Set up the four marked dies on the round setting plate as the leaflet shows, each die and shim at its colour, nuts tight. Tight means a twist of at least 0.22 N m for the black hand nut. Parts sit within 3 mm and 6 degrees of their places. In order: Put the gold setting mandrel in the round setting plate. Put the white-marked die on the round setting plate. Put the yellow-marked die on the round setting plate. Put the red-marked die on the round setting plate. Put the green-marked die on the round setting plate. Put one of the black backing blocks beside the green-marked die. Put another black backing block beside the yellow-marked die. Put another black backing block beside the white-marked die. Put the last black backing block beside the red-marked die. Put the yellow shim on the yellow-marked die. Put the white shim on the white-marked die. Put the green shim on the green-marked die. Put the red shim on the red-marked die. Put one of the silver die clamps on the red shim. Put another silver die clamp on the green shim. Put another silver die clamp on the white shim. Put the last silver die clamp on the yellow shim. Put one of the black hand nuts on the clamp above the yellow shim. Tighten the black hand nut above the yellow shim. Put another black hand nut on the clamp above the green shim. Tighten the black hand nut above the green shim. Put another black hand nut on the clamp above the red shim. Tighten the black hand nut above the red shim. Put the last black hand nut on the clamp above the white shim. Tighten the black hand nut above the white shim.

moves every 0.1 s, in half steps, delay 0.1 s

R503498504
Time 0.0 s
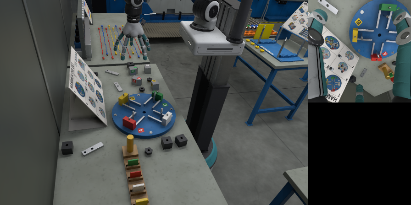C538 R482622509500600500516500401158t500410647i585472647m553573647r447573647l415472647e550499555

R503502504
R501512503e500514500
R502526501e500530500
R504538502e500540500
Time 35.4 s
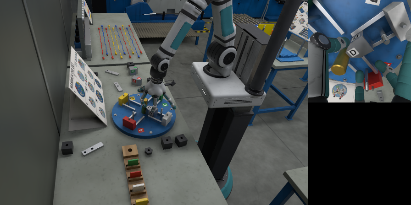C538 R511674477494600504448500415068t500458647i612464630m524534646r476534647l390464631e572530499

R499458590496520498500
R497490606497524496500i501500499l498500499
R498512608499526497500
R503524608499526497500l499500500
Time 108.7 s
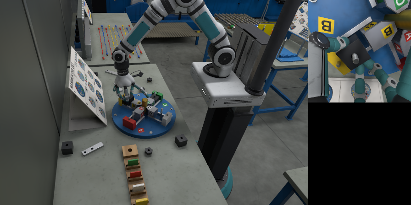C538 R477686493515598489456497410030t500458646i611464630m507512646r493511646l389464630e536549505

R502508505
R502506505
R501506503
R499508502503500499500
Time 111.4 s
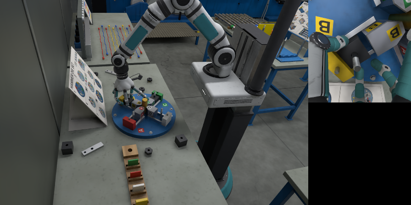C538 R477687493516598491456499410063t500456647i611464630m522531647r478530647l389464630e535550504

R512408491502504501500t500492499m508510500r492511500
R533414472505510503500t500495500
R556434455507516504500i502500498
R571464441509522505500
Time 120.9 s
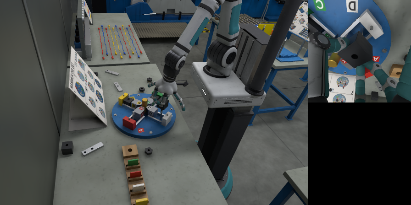C538 R522668467487599508439498421031t500459646i610464630m507512646r492513645l388464630e583528500

R501506498
R501506498502496501500
R502506501502496501500
R504506502
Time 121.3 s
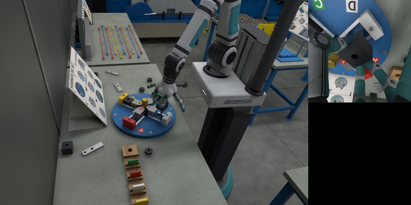C538 R522670466486599509442499419031t500459646i610464630m507512646r492513645l388464629e581528498

R502508501
R501508503
R501506503
R503506504
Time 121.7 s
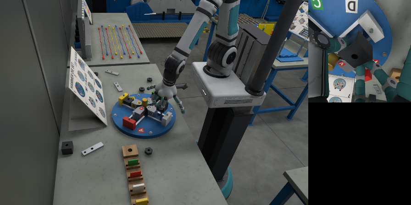C538 R522673466486599509442499419031t500459646i610464630m507512646r492513645l388464629e579529496

R501506503
R501506503
R501506503
R501508503
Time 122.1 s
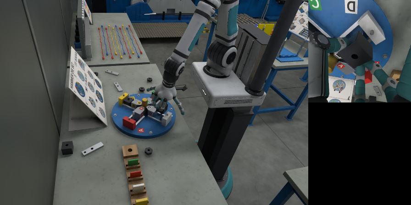C538 R522675466486599509442499419031t500459646i610464630m507512646r492513645l388464629e577530495

R501506503
R502506501
R502506501
R501508503
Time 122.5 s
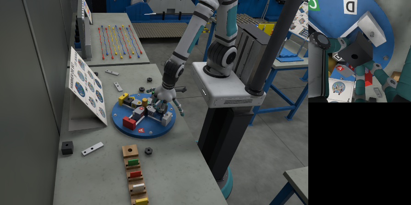C538 R522678466486599509442499419031t500459646i610464630m507512646r492513645l388464629e574530493

R501506503
R503506504
R505506503497500501500
R505506503496500503500
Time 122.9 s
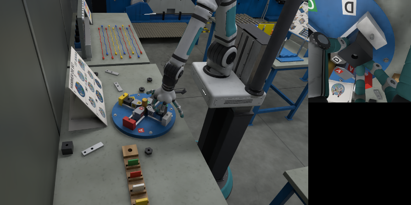C538 R522680466486599509442499419031t500459646i610464630m507512646r492513645l388464629e572531492

R505506503
R505506503
R504506502500500500500
R503508504
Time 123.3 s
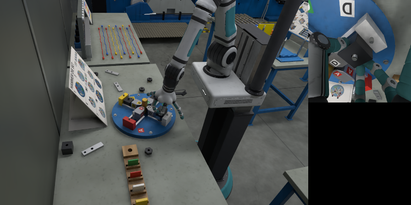C538 R522683466485599507442497419031t500459646i610464630m507512646r492513645l388464629e571532491

R503508504
R504506502
R504506502
R503508504
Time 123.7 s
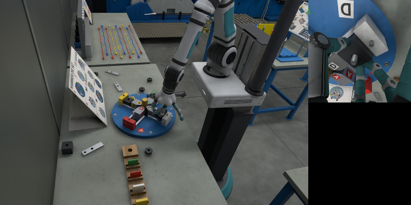C538 R522685466485599507442497419031t500459646i610464630m507512646r492513645l388464629e569533489

R503508504
R504506502
R504506502
R504506502501500498500
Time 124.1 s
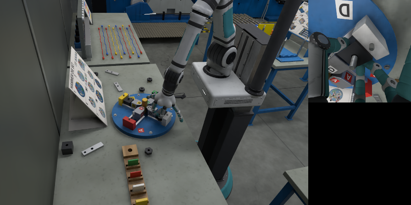C538 R522688466485599507442497419031t500459646i610464630m507512646r492513645l388464629e566534488

R502508501504500497500
R500508500
R502508501
R502506501
